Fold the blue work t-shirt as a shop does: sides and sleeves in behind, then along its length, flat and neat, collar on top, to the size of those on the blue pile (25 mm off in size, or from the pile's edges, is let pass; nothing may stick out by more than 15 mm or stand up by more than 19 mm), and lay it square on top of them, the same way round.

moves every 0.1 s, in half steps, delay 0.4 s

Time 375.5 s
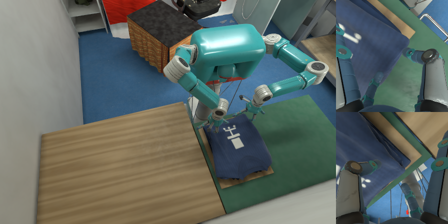C560 R569752372502600500478500598051t500468623i593500611m500532623r408500612e512659396 L622751388499600497486503599051t500532623i595500610m500468623r408500612e689687414

R500518500 L500524502500492500500
R498512502500498500500 L500518502500494500500
R498506502500498500500 L500510502
hold
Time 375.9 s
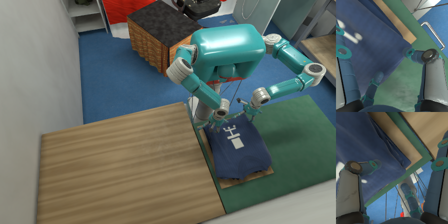C560 R569756373500600500473500596051t500468623i593500611m500533623r408500612e514660395 L621754388500600500475500597051t500532623i595500610m500468623r408500612e688688414

hold
hold
R500500498 L500500500
R503508491 L501508494
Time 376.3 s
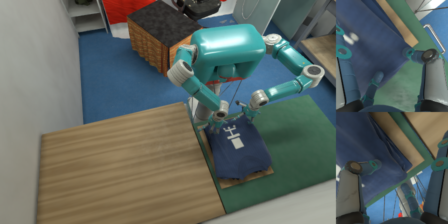C560 R569759373500600500471500596051t500468623i593500611m500533623r408500612e514662394 L622759388500600500471500596051t500532623i595500610m500468623r408500612e688691413

R504514489 L502516488
R504518489 L504520487
R503518491 L503518491
R500518498 L502516498
R498514500 L500514502
